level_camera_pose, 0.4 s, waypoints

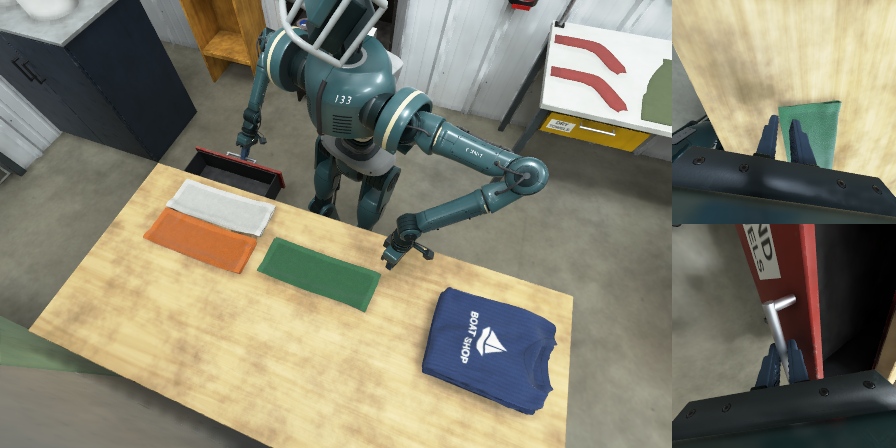R -460 1210 989, -35 83 -43, -30 -53 -79, 12. L 153 1015 389, -12 99 -13, -65 -17 -74, 17. Base. Camera 1936, -2 88 47, 100 3 0
R385802497465583457470447421012 L538754347488599487435483426017 B500500500

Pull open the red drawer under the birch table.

R393803518471592473465463414000
